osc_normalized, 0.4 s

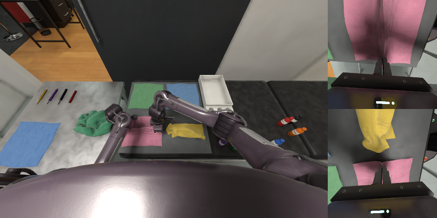R 407 35 51, 1 -1 -100, -100 -1 -1, 3. L 402 244 51, 0 0 -100, -100 -1 0, 3. Base. Camera 123 2 747, 52 1 -85, 1 -100 0

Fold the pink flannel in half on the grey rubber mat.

[-0.045, -0.005, 0.206, 0.000, -0.066, 0.006, 0.90, -0.040, -0.009, 0.204, 0.004, -0.059, -0.002, 0.92, 0.000, 0.000, 0.000]
